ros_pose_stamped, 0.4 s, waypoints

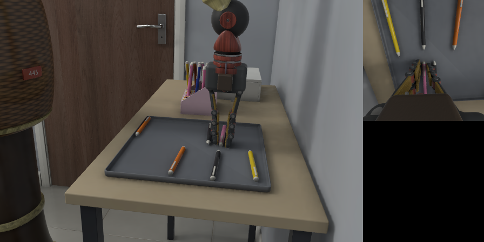R 684 111 25, 0 0 -100, -98 -21 0, 18. Base. Camera 893 -656 347, -36 87 -34, 92 39 2
pose: {position: {x: 0.6843, y: 0.1111, z: 0.0251}, orientation: {x: -0.778, y: 0.628, z: 0.001, w: 0.001}}
gripper: {position: 0.0177}
base: {forward: 0.0000, left: 0.0000, turn_left: 0.000}

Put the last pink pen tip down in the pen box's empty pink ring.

pose: {position: {x: 0.6848, y: 0.1114, z: 0.0250}, orientation: {x: -0.778, y: 0.628, z: 0.001, w: 0.000}}
gripper: {position: 0.0000}
base: {forward: -0.0002, left: 0.0001, turn_left: 0.000}
